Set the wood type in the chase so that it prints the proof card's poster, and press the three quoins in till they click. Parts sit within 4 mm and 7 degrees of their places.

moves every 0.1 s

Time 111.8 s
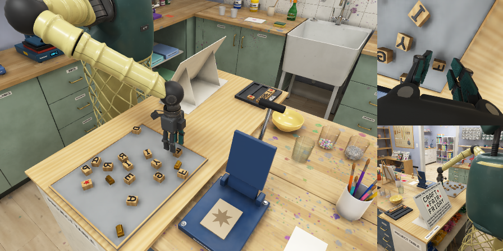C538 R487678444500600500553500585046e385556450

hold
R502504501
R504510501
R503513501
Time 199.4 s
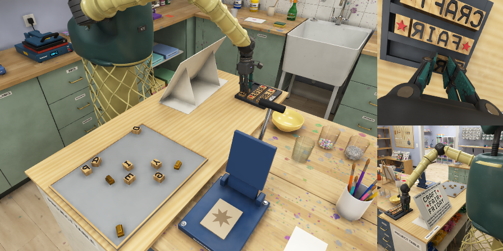C538 R581682562511599490435500424025e493547526

R501502500505500506500
R501504499506500507500
R501505499506500507500
R501504500504500505500
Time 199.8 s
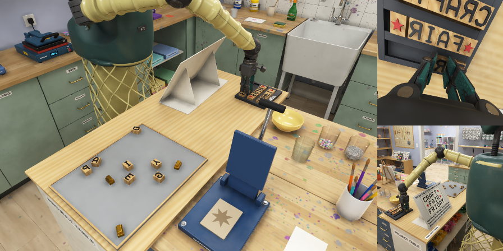C538 R581684562501600499435500424025e493555520

R501503500502500502500
R501503500
R500502500
R500502500500500500500
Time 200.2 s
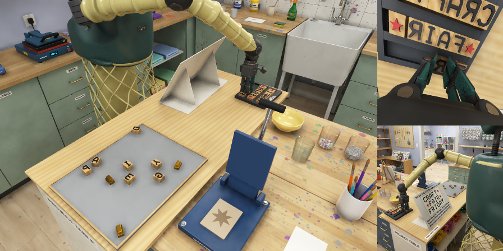C538 R582685562500600500435500424025e493558519

hold
hold
R500501500500500500515
R500501500500500500505
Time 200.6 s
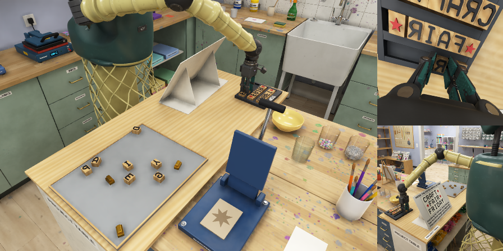C538 R582685562500600500435500424038e493558518

R500499499
R500497499
R500489500
R500481500
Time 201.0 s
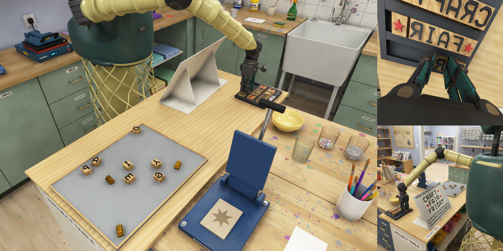C538 R582682561500600500435500424030e492557518

R499477499
R497477498500499500516
R492481493500497500500
R485488485500495501500
